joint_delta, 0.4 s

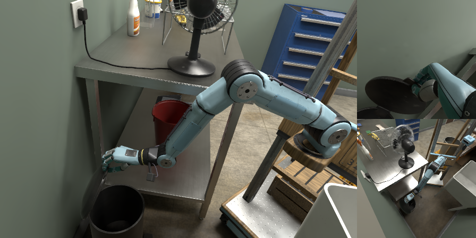R joints 29 61 -5 96 11 -50 0, 926 -500 588, 45 -39 -80, 60 -53 60, 1, tips 16 44 120, 20 60 124, 4 61 123, -13 64 121, -28 64 109. Torso joints 385. Camera 1166 86 1300, -56 -58 -59, -77 63 12

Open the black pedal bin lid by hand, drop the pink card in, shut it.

R483547505619510274527524t499482505i501506502m500504502r500501501l500503500
